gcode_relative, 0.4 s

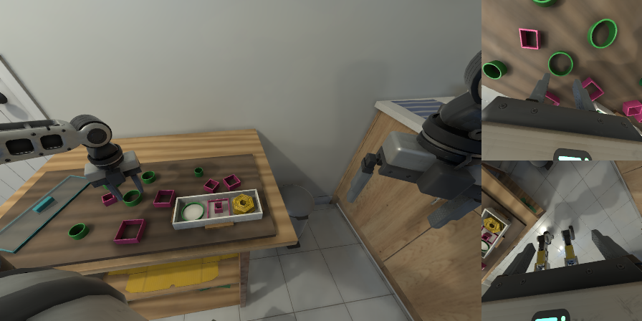R 377 -129 1039, 0 0 -100, 0 -100 0, 110. L 294 469 875, 0 0 -100, 81 -58 0, 45. Base. Camera 117 34 1291, 69 30 -66, 40 -92 0

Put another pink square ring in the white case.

T2 G91 G1 X-22.7 Y71.5 Z-4.4 A-0.2 B0.0 C6.4 S45.2
